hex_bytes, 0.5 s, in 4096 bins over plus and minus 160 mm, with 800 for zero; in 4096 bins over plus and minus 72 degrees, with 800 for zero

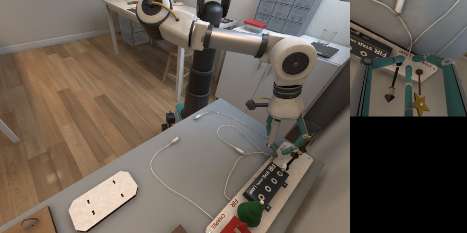R 344 433 307, 27 94 -19, 75 -8 66, 18, tips 0 -16 199, 13 8 198, -13 7 199. Base. Camera 473, 3 70 72, 100 -5 0

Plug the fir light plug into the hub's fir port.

7EA7F68A9800800800F308008297FA7DA7E97FC8227EA7FD800800800
